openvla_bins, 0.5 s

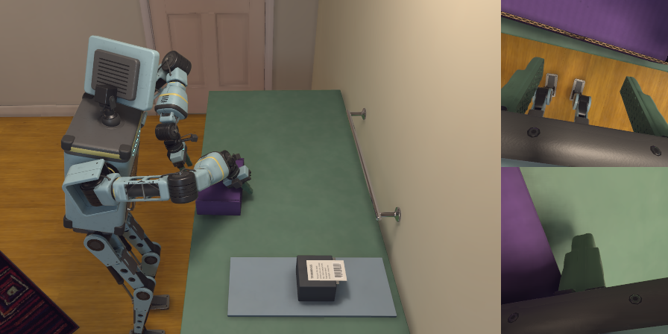R -3 100 2053, 54 60 59, 84 -38 -39, 0. L -259 14 2021, 33 73 60, 2 63 -78, 80. Base. Camera 1435, -1 -77 -64

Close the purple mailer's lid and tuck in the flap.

131 113 115 128 129 127 0 127 127 128 128 128 128 186 128 128 128
